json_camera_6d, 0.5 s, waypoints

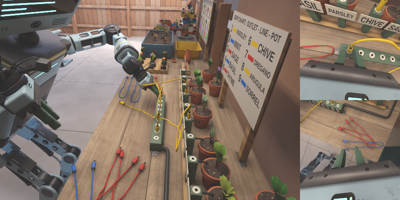R -249 53 505, 40 67 63, 46 45 -77, 27. L 50 -38 1059, 70 65 28, -12 50 -86, 24. Base. Camera 1370, 2 -86 -50
{"right": {"position": [-0.249, 0.053, 0.505], "rotation": [0.796, -0.591, 0.130, 0.458, 0.447, -0.768], "gripper": 0.027}, "left": {"position": [0.050, -0.038, 1.059], "rotation": [0.701, -0.570, -0.428, -0.121, 0.497, -0.859], "gripper": 0.024}, "base": [0.000, 0.000, 0.000]}

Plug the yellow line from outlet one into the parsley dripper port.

{"right": {"position": [-0.249, 0.053, 0.505], "rotation": [0.796, -0.591, 0.130, 0.458, 0.447, -0.769], "gripper": 0.027}, "left": {"position": [-0.018, -0.091, 1.032], "rotation": [0.795, -0.406, -0.450, -0.155, 0.582, -0.799], "gripper": 0.024}, "base": [0.000, 0.000, 0.000]}
